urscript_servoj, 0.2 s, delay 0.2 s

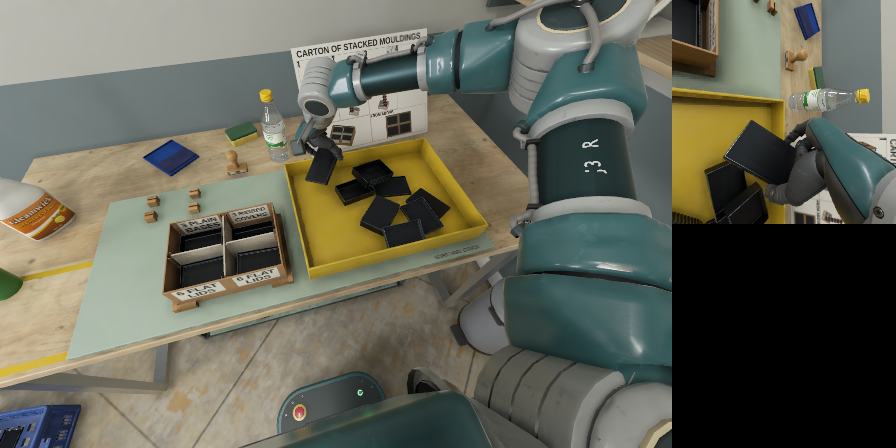R joints 109 32 -123 90 80 -53 11, 628 -132 136, 6 -49 -87, 70 64 -31, 44, tips 15 7 124, 15 86 125, 6 45 63, -10 42 56, -22 41 51. Torso joints 649. Base. Camera 123 -22 578, 54 -15 -83, -26 -97 0
servoj([1.9087, 0.5509, -2.1453, 1.5775, 1.3915, -0.9305, 0.1930])
rq_move(139)
set_thumb([0.015, 0.007, 0.124])
set_index([0.015, 0.086, 0.125])
set_middle([0.006, 0.045, 0.063])
set_ring([-0.010, 0.042, 0.056])
set_little([-0.022, 0.041, 0.051])
set_torso([0.649])
set_base([0.000, 0.000, 0.0000])

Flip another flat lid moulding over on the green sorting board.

servoj([1.8920, 0.3523, -2.1761, 1.5503, 1.1076, -1.1975, 0.8221])
rq_move(180)
set_thumb([0.015, 0.020, 0.124])
set_index([0.016, 0.073, 0.125])
set_ring([-0.011, 0.042, 0.056])
set_little([-0.021, 0.041, 0.051])
set_base([0.000, 0.000, -0.0001])
